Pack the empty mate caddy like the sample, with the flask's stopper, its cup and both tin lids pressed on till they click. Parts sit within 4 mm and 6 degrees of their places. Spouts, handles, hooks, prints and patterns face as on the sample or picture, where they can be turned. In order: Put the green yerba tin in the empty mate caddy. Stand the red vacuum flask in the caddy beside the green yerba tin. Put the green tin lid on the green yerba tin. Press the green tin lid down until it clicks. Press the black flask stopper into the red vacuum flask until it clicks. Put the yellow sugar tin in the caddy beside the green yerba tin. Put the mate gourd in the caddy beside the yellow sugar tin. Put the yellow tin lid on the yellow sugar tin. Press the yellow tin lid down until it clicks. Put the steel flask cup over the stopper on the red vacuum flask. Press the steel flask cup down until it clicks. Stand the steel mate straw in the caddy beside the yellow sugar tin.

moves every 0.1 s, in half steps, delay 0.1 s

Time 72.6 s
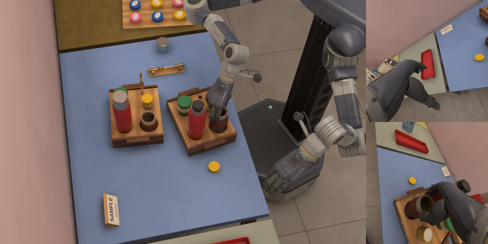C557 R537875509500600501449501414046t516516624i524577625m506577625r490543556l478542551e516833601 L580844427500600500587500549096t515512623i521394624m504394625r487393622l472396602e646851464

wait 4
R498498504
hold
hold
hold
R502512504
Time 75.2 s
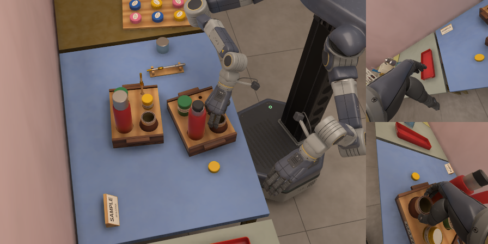C557 R537885509500600500448500414054t515512625i524581625m506581625r490543556l478542551e517839603 L580844427500600500587500549096t515512623i521394624m504394625r487393622l472396602e646851464

R512480495t500495500m500505500r500498506l501498506
R526484478500498500500r500500504l500499503
R535490457r500500503l500500503e514486449
R529496436r500500502l500500502e523486434
R514504419r500500502e533492427
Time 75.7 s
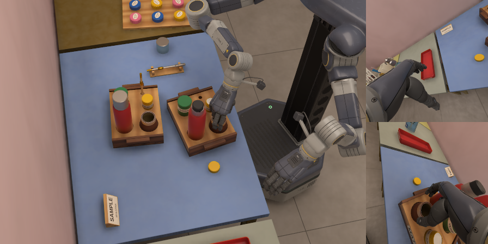C557 R542880504500600501449500414070t515504625i523589625m506589626r490541563l478540557e519836596 L580844427500600500587500549096t515512623i521394624m504394625r487393622l472396602e646852464

R495518410498498500500r500500502l501500501e537502433
R477530411l501500501e538504441
R464542418r500499501e540508445
R459550427498502500500r500499501
R462554443
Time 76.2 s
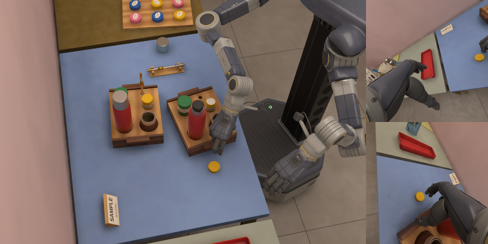C557 R540886480500600501450501413070t515504625i523589625m506589626r490541565l479539559e529836578 L580844427500600500587500549096t515512623i521394624m504394625r487393622l472396602e646852464

R469552458
R480540479
R492526495
R496512502
hold
